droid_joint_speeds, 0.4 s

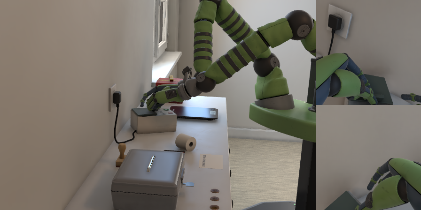R joints 10 31 6 132 37 -66 34, 657 -332 75, 81 12 -57, 20 -98 8, 44, tips 27 -1 145, 15 82 144, 7 34 81. L joints -27 59 1 84 113 13 -80, 686 -263 89, -13 -76 -64, -99 17 -1, 0, tips 16 -36 146, 16 -54 144, 7 -35 80. Torso joints 385. Camera 1733 1106 539, -59 -77 -25, -79 61 3

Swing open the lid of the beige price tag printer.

[0.00, 0.00, 0.00, 0.00, 0.00, 0.00, 0.00, 0.64, -0.002, 0.001, 0.000, 0.000, 0.000, 0.000, 0.000, 0.000, 0.000, 0.18, 0.00, 0.30, -0.06, -0.56, -0.22, 0.41, 1.00, 0.001, -0.004, -0.002, 0.001, 0.003, -0.001, 0.000, -0.001, -0.003, 0.000]
